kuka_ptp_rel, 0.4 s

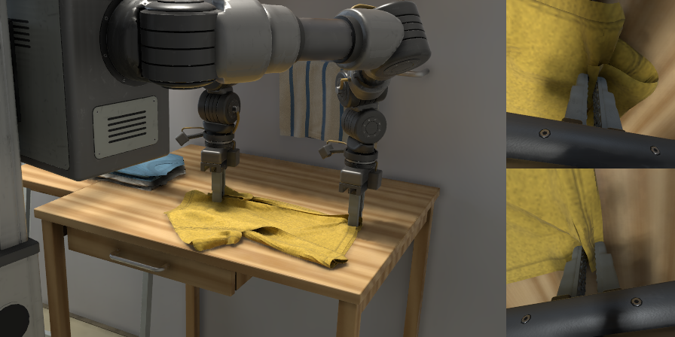R joints 91 24 -122 76 -59 9 -137, 592 -261 20, -1 0 -100, 98 18 -1, 12. L joints 88 3 -113 85 -67 -1 104, 506 46 21, 0 0 -100, 93 36 0, 9. Torso joints 701. Base. Camera -528 -834 524, 76 57 -31, 61 -79 3

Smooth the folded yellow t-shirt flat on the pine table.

R: PTP_REL {A1 0.12, A2 0.70, A3 0.20, A4 1.85, A5 -0.02, A6 -1.04, A7 0.86}
R: GRIP(30.4)
L: PTP_REL {A1 -0.18, A2 -0.06, A3 0.28, A4 0.81, A5 -0.17, A6 -0.31, A7 0.83}
L: GRIP(31.6)
